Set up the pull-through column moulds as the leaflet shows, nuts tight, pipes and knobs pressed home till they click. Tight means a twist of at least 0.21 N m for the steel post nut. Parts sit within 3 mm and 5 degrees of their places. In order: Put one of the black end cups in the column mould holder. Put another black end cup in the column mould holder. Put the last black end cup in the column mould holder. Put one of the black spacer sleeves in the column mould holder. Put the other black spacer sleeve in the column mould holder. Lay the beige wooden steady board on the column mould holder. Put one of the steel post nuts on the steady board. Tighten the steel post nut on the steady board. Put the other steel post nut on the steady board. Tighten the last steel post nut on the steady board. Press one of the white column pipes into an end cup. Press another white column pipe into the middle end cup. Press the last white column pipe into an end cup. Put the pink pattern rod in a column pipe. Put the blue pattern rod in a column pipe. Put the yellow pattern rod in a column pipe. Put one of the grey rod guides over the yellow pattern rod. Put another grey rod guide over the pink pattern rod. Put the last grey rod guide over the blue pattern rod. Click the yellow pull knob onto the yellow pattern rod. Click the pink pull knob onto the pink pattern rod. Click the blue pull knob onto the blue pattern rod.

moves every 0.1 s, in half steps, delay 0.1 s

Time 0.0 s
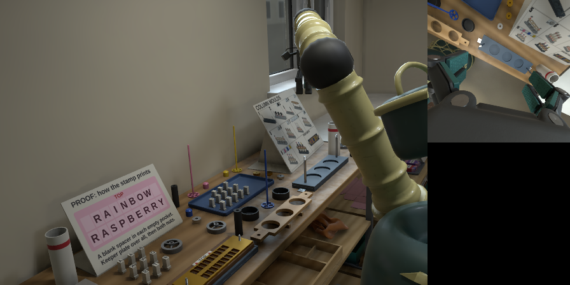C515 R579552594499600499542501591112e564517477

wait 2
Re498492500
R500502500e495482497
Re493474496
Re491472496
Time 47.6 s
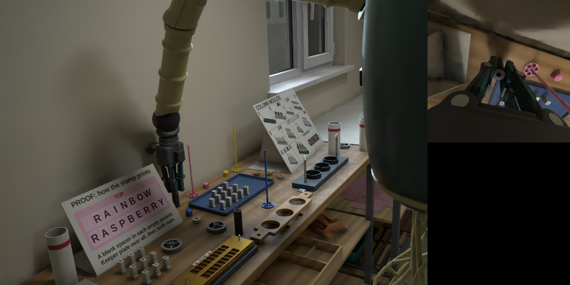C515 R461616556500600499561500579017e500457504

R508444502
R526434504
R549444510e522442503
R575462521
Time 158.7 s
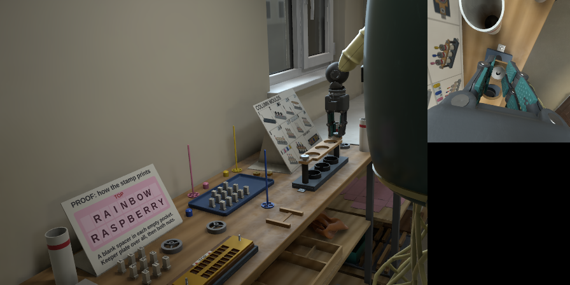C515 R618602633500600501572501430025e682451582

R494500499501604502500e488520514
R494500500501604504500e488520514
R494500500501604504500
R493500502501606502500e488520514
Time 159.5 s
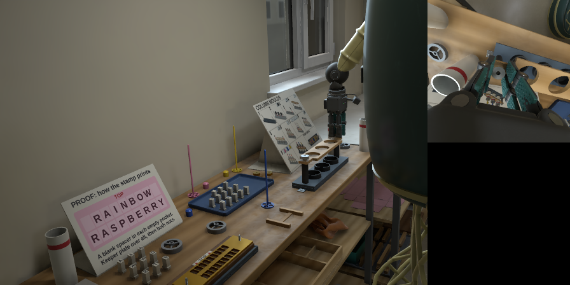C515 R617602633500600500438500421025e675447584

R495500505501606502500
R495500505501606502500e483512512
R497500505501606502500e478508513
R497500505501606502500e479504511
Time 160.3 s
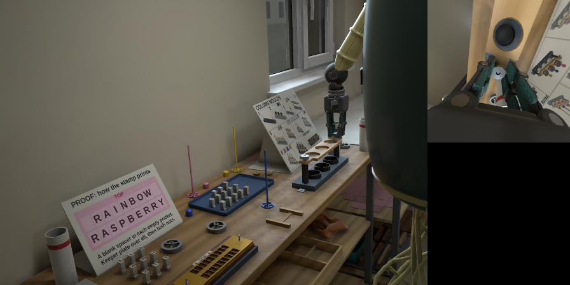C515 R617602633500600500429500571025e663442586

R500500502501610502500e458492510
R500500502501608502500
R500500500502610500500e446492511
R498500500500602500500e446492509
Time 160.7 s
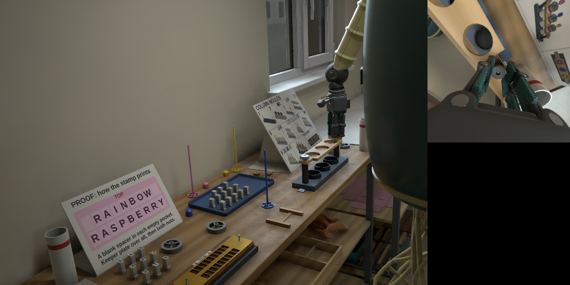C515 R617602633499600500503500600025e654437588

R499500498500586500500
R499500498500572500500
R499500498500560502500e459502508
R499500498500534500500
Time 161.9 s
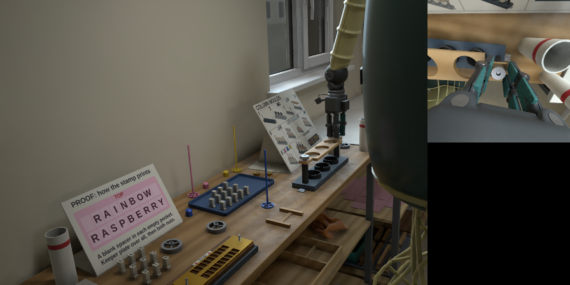C515 R617602634500600501576500565034e636432589

R499498496500484500500
R499498496500446500500
R501498496500410498500
R501500496500394498500e576534503
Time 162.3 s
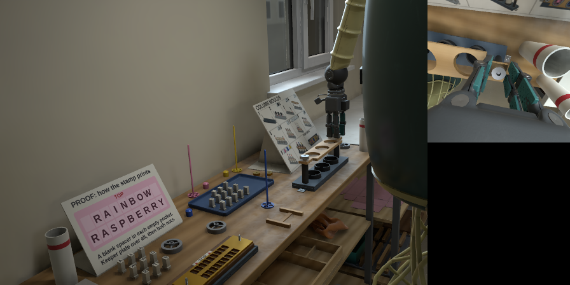C515 R617602634500600501564500577034e640432588

R500500498500394498500
R498502500500394498500e572542502
R498502500500394498500
R500502498500392498500e564542500
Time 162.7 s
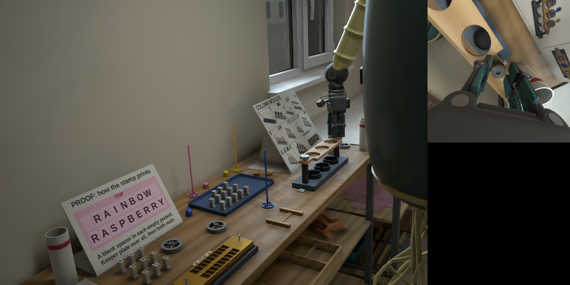C515 R617602633500600501489499599034e653437587

R500500498502394499500
R500500498502394499500e549538500
R497500495500392498500e545540501
R499500496500394498500e541540500
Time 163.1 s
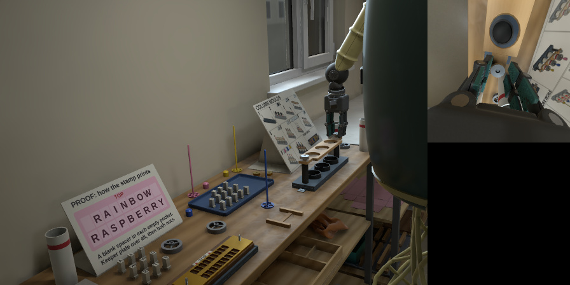C515 R617602634500600501427499569034e664441586

R497500497500394498500e537540501
R499500496500394498500
R497498495500394498500e532538502
R498498493502396499500
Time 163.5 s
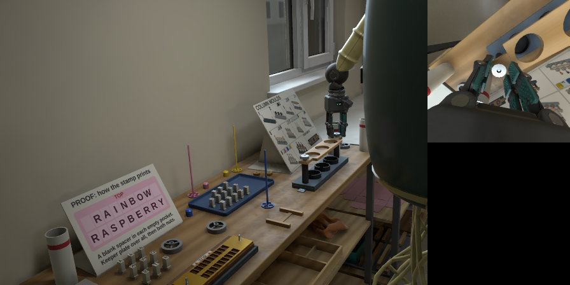C515 R617602634499600501401499485034e671445585

R497498495502396499500e522536503
R498498493501398496500
R499498496501398496500e521542505
R497498495500398498500e517540506
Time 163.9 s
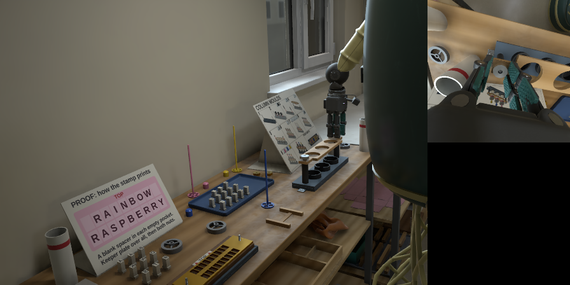C515 R617602634499600501440501420034e676447584

R499500496500400498500
R497500495500400498500e515540508
R497500495500400498500
R499500496500398498500e510538509
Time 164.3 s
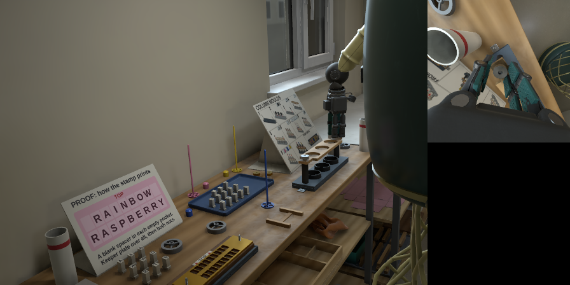C515 R617602634499600501512501401034e679449583

R499500496500398498500
R500500498500398498500e510538509
R499500498500398498500
R499500498500424498500e506538510
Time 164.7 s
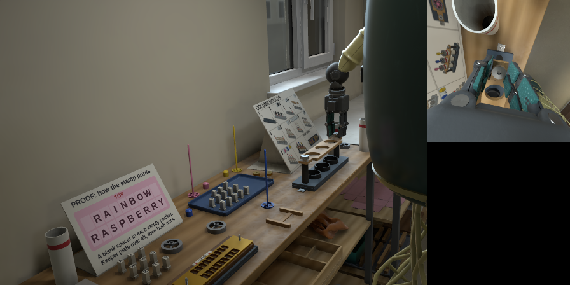C515 R617602633499600500578501437034e682451582

R497502497500466498500
hold
R499500498500500500478
hold
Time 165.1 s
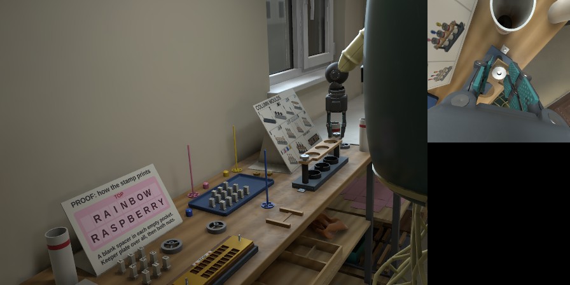C515 R617602634499600501595501467034e683453582

R499500496
hold
hold
R498500500502528500500
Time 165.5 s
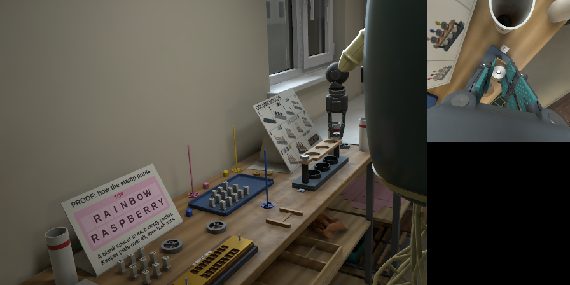C515 R617602633499600500595501468023e683453582

R498502500501568502500e491522512
R498502501500594502500
R496502501500602502500e488518514
R496502501501604502500
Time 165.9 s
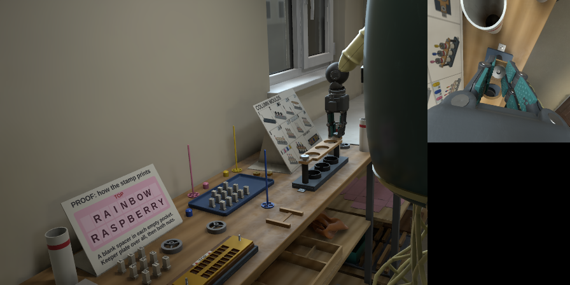C515 R617602633500600501573501432023e682452582

R498500501501604502500e489516512
R498500501501604504500e487514511
R498500501501604504500e487514511
R496500501501604502500e487512511
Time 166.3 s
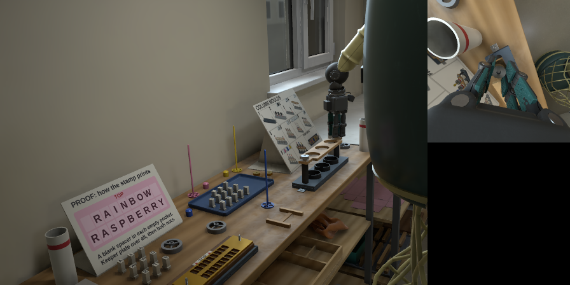C515 R617602633500600500515500401023e679450583

R496500501501604502500e487512511
R496500501501602502500e487512511
R498500501501602502500e485510511
R498500501501604502500e485510511
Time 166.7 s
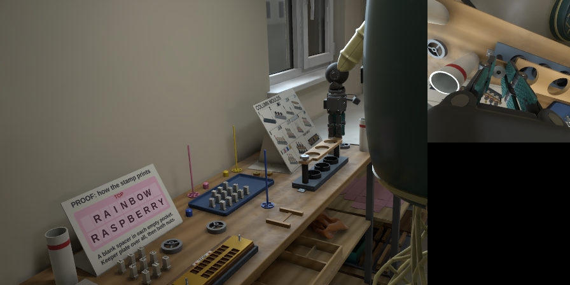C515 R617602633500600501434500425023e675448584

R496500501501606502500e485508511
R498500501501608502500e483506510
R498500501501608504500e481504510
R498500501501608504500e479506511
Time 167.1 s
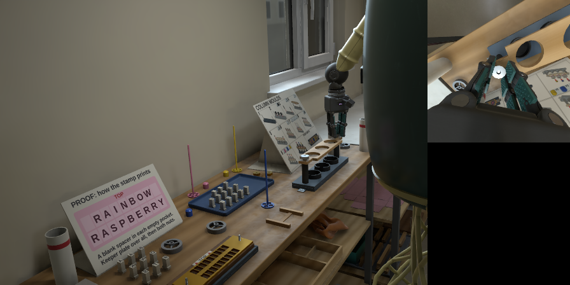C515 R617602633501600501400501493023e671445585

R498500501501608502500e477502511
R496500501501608502500e472502512
R496500501501608502500e468500511
R496500501501608502500e467498510
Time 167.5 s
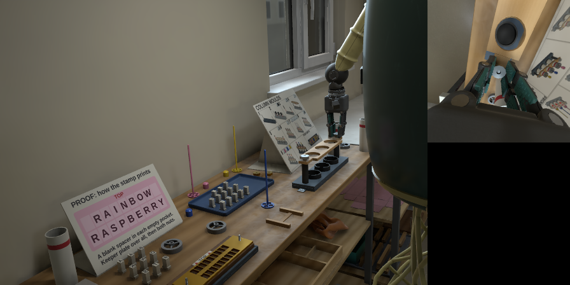C515 R617602633500600501426500567023e664442586

R498500501501608502500e462496511
R498500501501608502500e460496511
R496500501501608502500e456494510
R496500501501606502500
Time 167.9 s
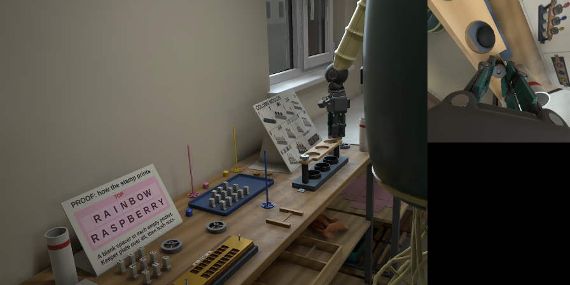C515 R617602633500600500497500600023e654437588

R496500499501592502500e459498508
R496500499501576502500
R496500499501568502500e459500508
R496500499501544502500
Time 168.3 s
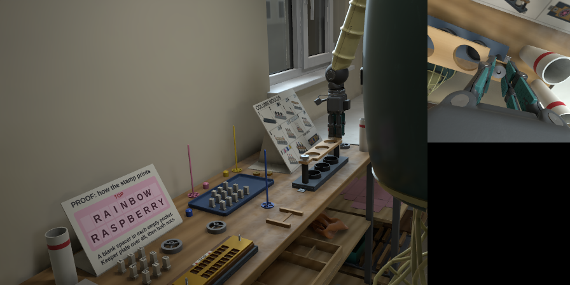C515 R617602633500600500562500579023e643434588

hold
hold
R496500501500500500511
hold
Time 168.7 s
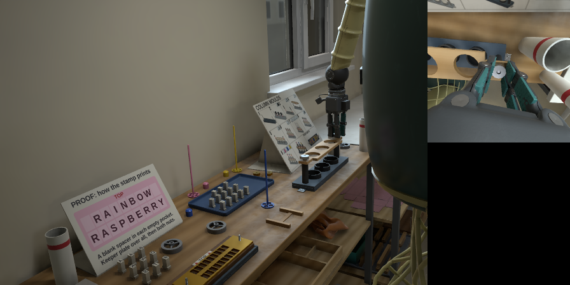C515 R617602633500600501576500565023e638433589

hold
hold
R501500494500494500500
R501498496500458500500e530516503
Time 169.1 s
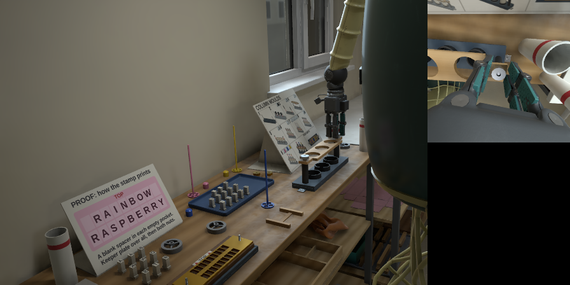C515 R617603634500600501576500565034e638433589

R499498498500416500500
R499500498502394499500
R500500498502390499500e568534501
R500500498500392498500
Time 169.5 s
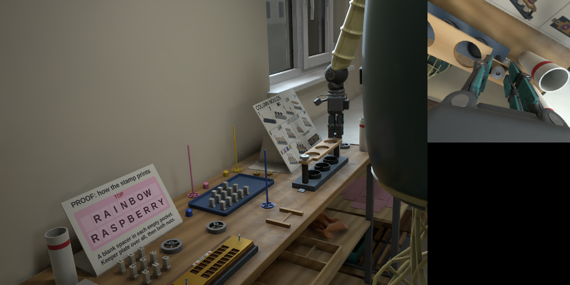C515 R617602633499600501533500594034e646435588

R499500498500392498500e568538499
R499500498502390499500
R499500498502390499500e554538499
R499500496500392498500
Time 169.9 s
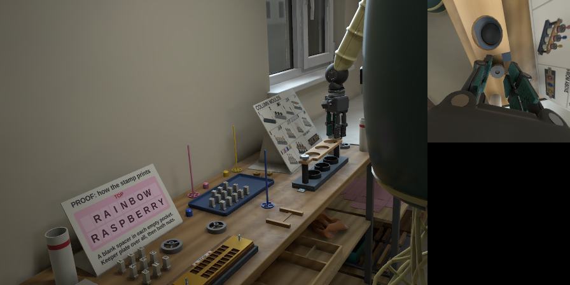C515 R617602634499600501453499589034e659439587

R499500496501392496500e546538499
R497498495503390497500e537538501
R497498495500392498500e535536501
R498498493500394498500
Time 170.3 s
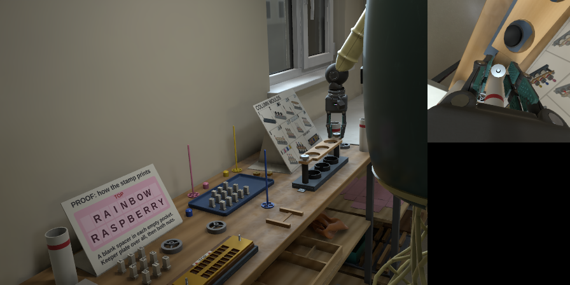C515 R617603634500600501404499526034e667443586

R498498493500396498500e532540502
R498498493500394498500
R497498495502396499500e526540504
R497498495502396499500e521540505
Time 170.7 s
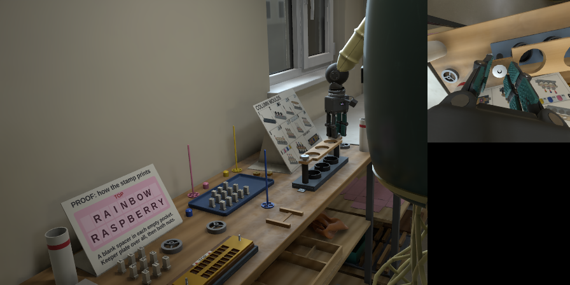C515 R617603634499600501414500449034e674446584

R499498496501396496500e519540507
R497500495501396496500
R497500495500398498500e519544507
R497500495500396498500e515542508
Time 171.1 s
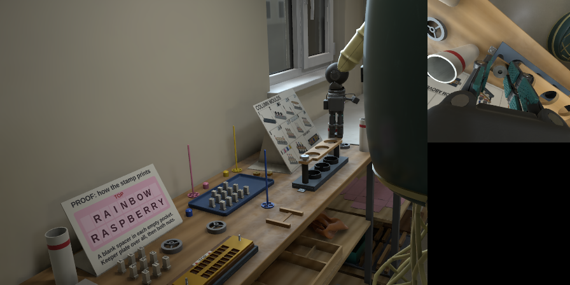C515 R617602634499600501475501403034e677448583

R499498498500396498500e515542508
R499500498500396498500e515542508
R500502498500396498500e510540509
R499500498500396498500
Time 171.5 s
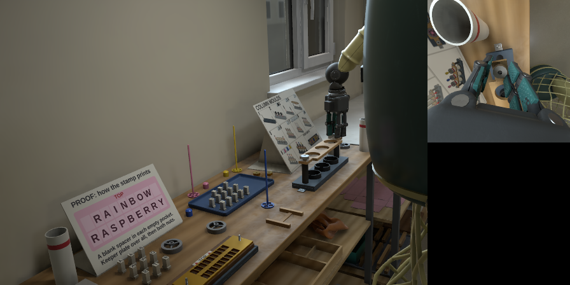C515 R617602634499600501551501414034e680450582

R499500496501396496500e510540509
R499500498500396498500
R499502498500396498500e506538510
R499502498500406498500
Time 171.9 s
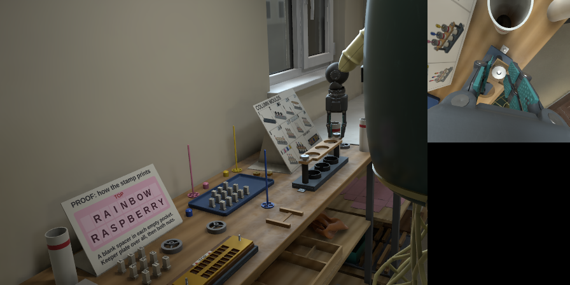C515 R617602634499600501597501474034e683453582

R499502498500444498500
hold
R499500496500498500500
R499500498500500500478
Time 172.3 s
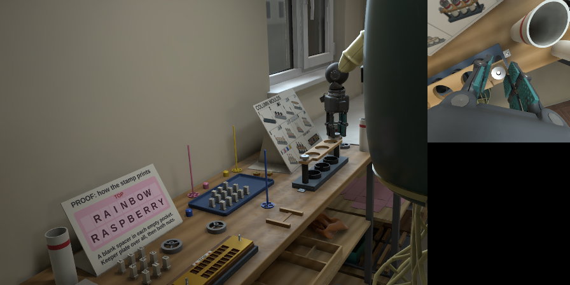C515 R617602634499600501598501519034e684454582

hold
hold
hold
R497500495500510500500e491522512
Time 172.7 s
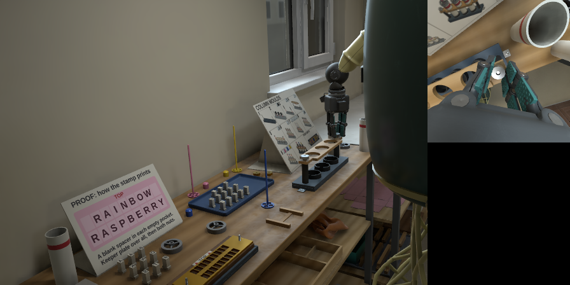C515 R617602634499600500598501519025e684454582

R497500495500546500500e488520514
R497500495500584502500e488520514
R497502497500602502500
R497502497501604502500e488522514
